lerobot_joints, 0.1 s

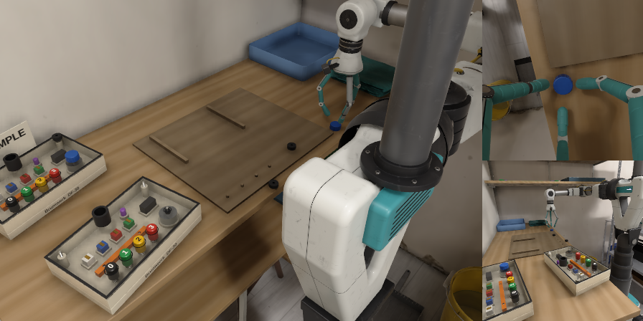R joints 87 97 -86 100 -90 88 -138, 376 -543 50, -1 0 -100, 78 -63 0, 42, tips 0 -27 199, 24 14 200, -24 14 199. Torso joints 318. Base. Camera -127 376 711, 54 -55 -64, -71 -70 0
{"j1.pos": 87.0, "j2.pos": 97.1, "j3.pos": -85.9, "j4.pos": 99.8, "j5.pos": -89.9, "j6.pos": 87.7, "j7.pos": -138.1, "grip.pos": 24, "thumb_x.pos": 0.0, "thumb_y.pos": -27.3, "thumb_z.pos": 199.4, "index_x.pos": 24.2, "index_y.pos": 13.6, "index_z.pos": 199.8, "middle_x.pos": -23.6, "middle_y.pos": 13.6, "middle_z.pos": 199.5, "t1.pos": 317.7, "forward.pos": 0.0, "left.pos": 0.0, "turn_left.pos": 0.0}

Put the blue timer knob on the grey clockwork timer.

{"j1.pos": 85.6, "j2.pos": 96.9, "j3.pos": -87.2, "j4.pos": 99.7, "j5.pos": -90.2, "j6.pos": 85.1, "j7.pos": -138.0, "grip.pos": 24, "thumb_x.pos": 0.0, "thumb_y.pos": -26.8, "thumb_z.pos": 199.7, "index_x.pos": 24.7, "index_y.pos": 14.0, "index_z.pos": 199.8, "middle_x.pos": -23.4, "middle_y.pos": 13.8, "middle_z.pos": 198.7, "t1.pos": 317.7, "forward.pos": 0.0, "left.pos": 0.0, "turn_left.pos": 0.0}
